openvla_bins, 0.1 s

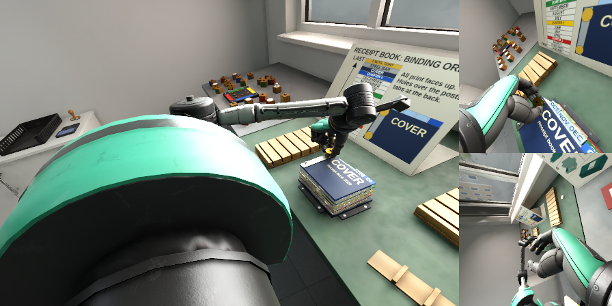R 376 98 -54, -59 -60 55, 66 4 75, 19, tips 15 30 124, 24 64 125, 6 64 125, -10 40 66, -22 39 59. L 292 -5 607, 18 78 60, 7 59 -80, 16, tips 15 -33 123, 25 -64 125, 5 -63 125, -10 -40 62, -21 -40 56. Base. Head 73 34. Camera 1250, -18 -78 -60

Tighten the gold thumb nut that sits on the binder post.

128 128 128 128 128 128 50 128 128 128 128 128 128 128 128 128 128 128 128 128 128 128 128 128 128 136 157 150 2 127 129 128 128 127 128 129 127 129 128 128 127 128 128 127 128 128 128 128 128
